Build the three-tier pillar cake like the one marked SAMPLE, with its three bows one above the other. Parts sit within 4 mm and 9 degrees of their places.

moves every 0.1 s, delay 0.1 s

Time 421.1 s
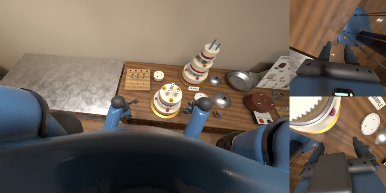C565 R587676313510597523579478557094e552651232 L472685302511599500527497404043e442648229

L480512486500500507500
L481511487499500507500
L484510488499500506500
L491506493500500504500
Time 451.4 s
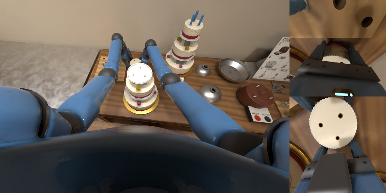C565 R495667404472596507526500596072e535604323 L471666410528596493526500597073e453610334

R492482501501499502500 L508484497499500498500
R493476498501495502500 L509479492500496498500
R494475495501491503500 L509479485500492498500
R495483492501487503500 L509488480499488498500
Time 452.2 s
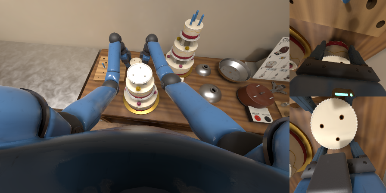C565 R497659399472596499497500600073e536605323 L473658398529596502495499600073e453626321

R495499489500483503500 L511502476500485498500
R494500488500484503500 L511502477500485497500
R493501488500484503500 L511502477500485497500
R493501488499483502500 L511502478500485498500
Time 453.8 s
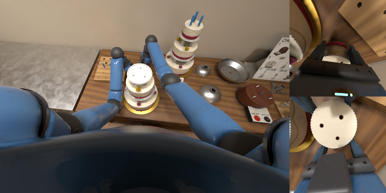C565 R498660391475596486453501588073e535606323 L477660380525596514452500588073e455642301

R493482495e499484499 L505481502e500482500
R494478496e499482499 L505477502e500480500
R494475496e499481499 L506474501e501479502
R494476496e499481499 L505475501e500479501
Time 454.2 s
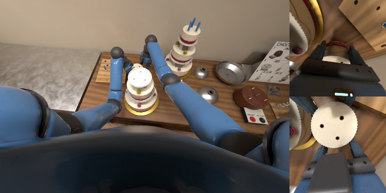C565 R497659391475596486453500588072e535605323 L477659380526596514452500588072e455641302

R494478496e499480499 L505477502e500479501
R494479497e499480499 L505478502e500479500
R495479497e499480499 L505478502e500480500
R495479497e499481499 L504478502e500480500
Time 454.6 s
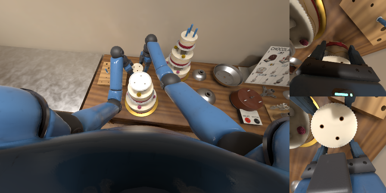C565 R497659391475596486453500588072e535605323 L477659380526596514452500588072e455641302

R495480497e499481499 L504479501e500481500
R495481497e499482499 L504480501e500481499
R495481496e499482499 L504481501e500481499
R496479496e499481499 L504479501e500480500
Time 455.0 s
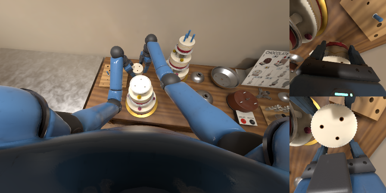C565 R497659391474596486453500588072e535605323 L477659380526596514452500588072e455641302

R496479497e499480499 L504478501e500480500
R496480497e499480500 L504479501e500480500
R496479497e499480499 L504478501e500480500
R496479497e499480499 L504478501e500480500
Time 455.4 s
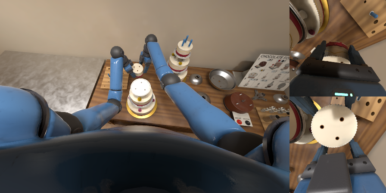C565 R497659391474596486452500588072e535605322 L477659380526596514452500588072e455641302

R496480497e499480500 L504479501e500480500
R496479497e499480500 L503479501e500480500
R496479497e499480500 L503479501e500480500
R496478498e499480500 L503478501e500480500
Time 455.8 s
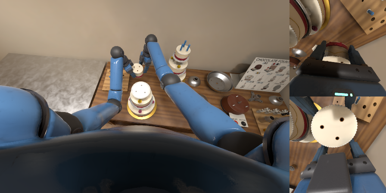C565 R497659391474596486452500588072e535605322 L477659380526595514452500588072e455641302

R496480497e499481500 L504479501e500480500
R496480497e499481499 L503479501e500480500
R496480497e499481499 L503479501e500480500
R496479498e499480500 L503479501e500480500
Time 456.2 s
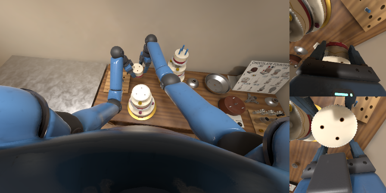C565 R497659391474596486452500588072e535607322 L477659380526595514452500588072e455642302

R496479498e499480500 L504478501e500480500
R496480497e500481499 L504480501e500480500
R497480497e500481499 L503479501e500480500
R496480497e500481499 L503479501e500480500
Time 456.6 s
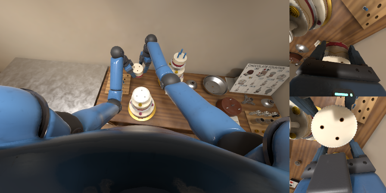C565 R497659391474596486452500588072e535606322 L477659380526595514452500588072e455642302

R496479497e499481500 L503479501e500480500
R496480497e499481499 L503480501e500481499
R496484497e500481499 L503483501e500481498
R497488497e500484499 L504488501e500484497
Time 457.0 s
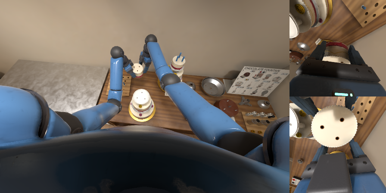C565 R497659391474596486452500588072e535605322 L477659380526595514452500588072e455641301

R497493497e500491500 L504492501e500491498
R496497498
L503498501
hold
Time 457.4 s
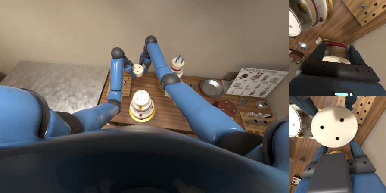C565 R497661391474596486452500588072e535605323 L477660380526595514452500588072e455641301

hold
hold
B499500500
R497498497 B491498500
B477495500
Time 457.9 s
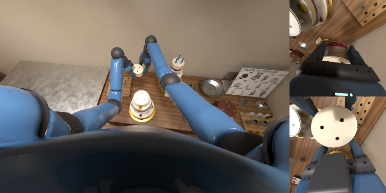C565 R497661391474596486452500588072e535605321 L477660380526595514452500588072e455641300

B462491500
B453489501
B449488501
B453490500
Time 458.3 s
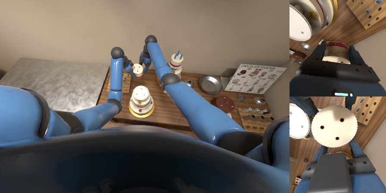C565 R497661390474595485452501588072e536605318 L478661380526595514452500588072e456641297

B464492500
B481496500
hold
hold
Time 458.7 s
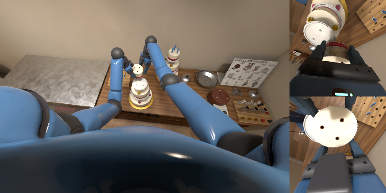C564 R497659392474596487452499588072e535606327 L477659382526595515452499588072e455641305

hold
hold
hold
hold
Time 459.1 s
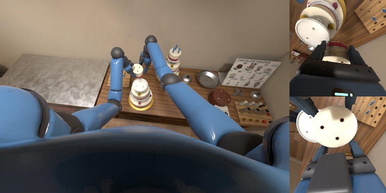C565 R497661389474595485452501588072e535605319 L478661379526596514452501588072e455641298

hold
hold
hold
hold
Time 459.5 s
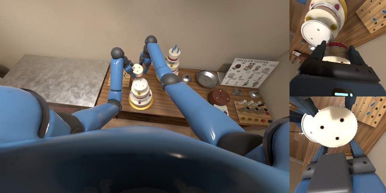C564 R497660391474596486452500588072e535606324 L477660381526595515452500588072e455641302

R497500496499495501500 L505500497501496499500 B500500500
R497499490500491501500 L507499488501491499500
R497499486500487501500 L508498481501487499500
R497500485499485501500 L510499480501485498500
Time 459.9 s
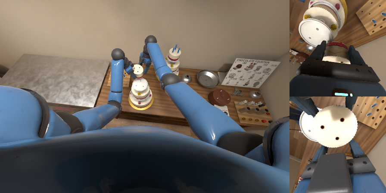C565 R497661389475596484447501585072e535606321 L478661377525596516446500584072e456642297

R496501488499484501500 L510501482501485499500
R495502489499484502500 L510502484501485499500
R496503488499484502500 L511503484501485499500
R496503487499484501500 L511502483501485499500
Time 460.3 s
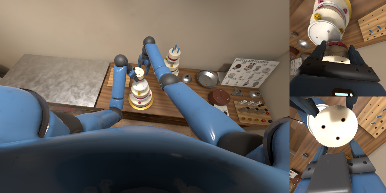C565 R497662385480595478427500568073e533606322 L482662369520595523426499567073e457647287

R496501485499484501500 L511500483501485498500
R495500484499484501500 L511500482501485498500
R495501484499484501500 L511501483501485499500
R495502485499484501500 L511501485501485499500
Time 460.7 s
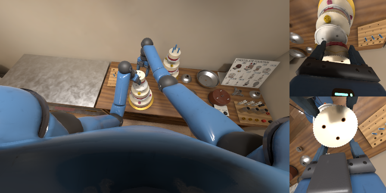C565 R496663381485595474414501551073e532607320 L485663362515595526413500550073e458649281

R496503487499487501500 L510500489501488499500
R497502489499490501500 L508500493501491499500
L505499497
R498500494498498500500 L502499501501499499500
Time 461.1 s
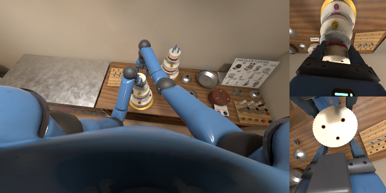C565 R496663376491596472405500532073e530610318 L488664356509595529405499532073e458650276

hold
R498500496
hold
hold
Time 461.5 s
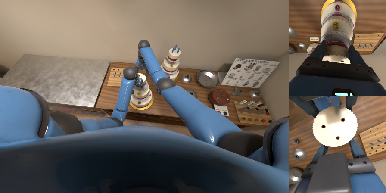C565 R496663376491595472405501532073e530609318 L488664356509595528405500531073e458650276

L502498502
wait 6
R499500496
hold
hold
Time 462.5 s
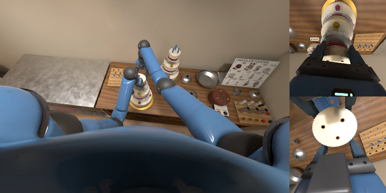C565 R495663376491595471405500532073e530609318 L488664355510595528405500531072e458650276

R498500494499497501500 L502498500502497499500
R497501492499494501500 L503499497502495499500
R497504492499495500500 L503502497501496500500
R498507493499497500500 L502505499501497500500
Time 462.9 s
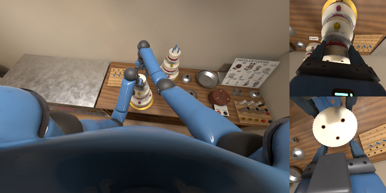C565 R495664375492596471404500527073e529610317 L489664354508595529404500526072e458651274

R498508495 L501507501
R499507496498499500500 L501506503
R499506496 L501505503
R499506496 L501504503
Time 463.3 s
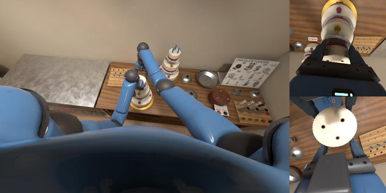C565 R495667375492596471403500525073e529610318 L489667354508595529403500525073e458651273

hold
L501502503
R499501496
hold
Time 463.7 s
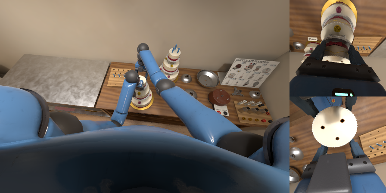C565 R495668375492596471403500525073e529610318 L489668354507595529403500525073e457651273

hold
R500499499 L500499499
R501499502498500500521 L499499495501500499521
R502497505499500500500 L498498494
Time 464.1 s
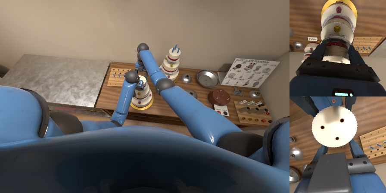C565 R495668375493595470403500525072e529608319 L489668353508595530403500525072e457651271

R501496505 L498497495
R501497504 L499497495
R502497505 L499498494
hold
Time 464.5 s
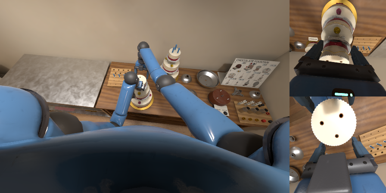C565 R496667378493595470403500525094e529604321 L488667351508595530403501525094e456652270

L500499499
hold
hold
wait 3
R499495502506501502500 L500500498500498500500
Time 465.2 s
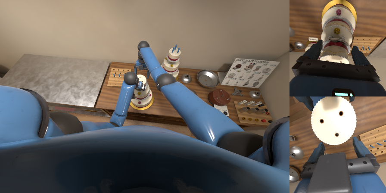C565 R496667378493595470403500525094e529604321 L488667350508595530403501525094e456652270

R498491503512501504500 L499500496500496499500
R499488502514501506500 L500499495500495498460
R498484503518502507500 L500499494501493497460
R498481505522502508500 L499500492500490496460
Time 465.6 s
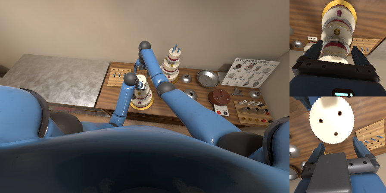C565 R495662379485598487404489526094e533620311 L488667349508595531402503519094e456652267

R500479505525502509500 L499501491500489495460
R508478504527504511500 L499502490500486494460
R520482499525506510500 L498504488500484493469
R535498492512507505500 L498505487500483493500
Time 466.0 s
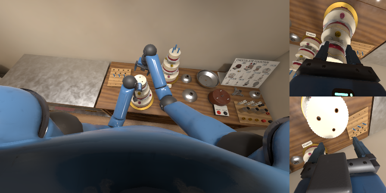C565 R497653381472592525409466522094e540636296 L488668345510594533401511500052e453653262

R546513487500508500500 L499507486500483493500
R549520485494508498500 L499509487500483492500
R549522485492508498500 L498510487500483492500
R548522485491508497500 L498512487500483492500
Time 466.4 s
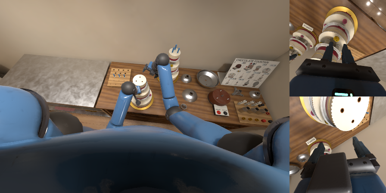C565 R516659376474592530412465532094e549642289 L487671339512593536406522474030e449653253

R548522484492507496500 L498514487499483492500
R548521484493507496500 L498515487499483491500
R548521484493508497500 L499516486500483491500
R548521484492508497500 L499516486500483492500
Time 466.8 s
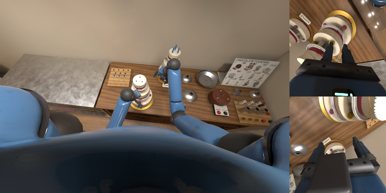C565 R538668369481596521415473546094e556645283 L486677333514591538420533451030e444651243

R548521484492508496500 L498517487499483492500
R548521484493508495500 L498517488499484491500
R548520484494508495500 L498517487499484491500
R548520484494508496500 L498517486499484491500
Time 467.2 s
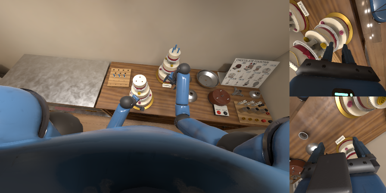C565 R559678362489599512420484558094e561647279 L486685328516590541439542432030e438649234

R548521484494508496500 L499516487499484491500
R548520484494508495500 L499513489499486492500
R545519485494508495500 L499511491499489493500
R536515488495506496500 L499509493499491495500
